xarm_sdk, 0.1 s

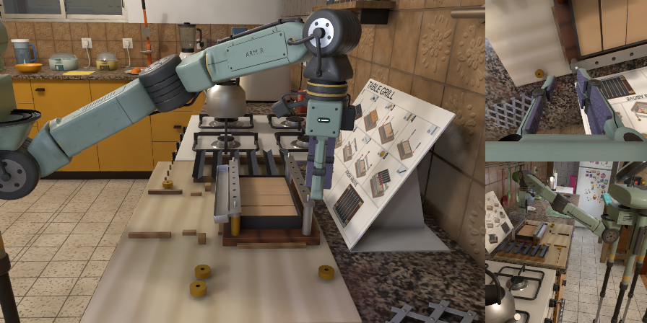R 771 -288 138, -1 0 -100, 47 88 0, 37. Base. Camera 481 -860 401, 25 91 -34, 97 -26 1
arm.set_servo_cartesian([771.2, -287.7, 137.9, -179.9, -0.5, 152.2])
arm.set_gripper_position(265)
base.move(0.0, 0.0, 0.0)

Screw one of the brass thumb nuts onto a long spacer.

arm.set_servo_cartesian([765.3, -322.0, 128.1, -180.0, -0.3, 170.3])
base.move(0.0, 0.2, 0.0)
